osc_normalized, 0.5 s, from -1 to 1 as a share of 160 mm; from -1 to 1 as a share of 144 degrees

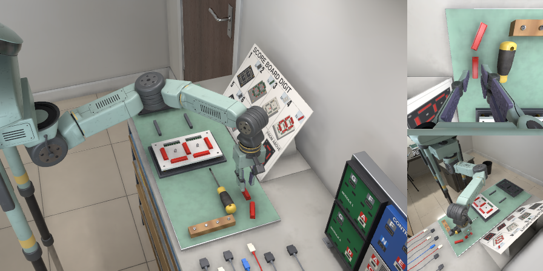R 784 -249 72, 0 0 -100, -100 1 0, 24. Base. Camera 333 -1082 1115, 26 69 -67, 94 -34 0

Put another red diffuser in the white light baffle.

[-0.042, -0.368, 0.136, -0.001, 0.001, -0.123, 0.59, 0.000, 0.000, 0.000]
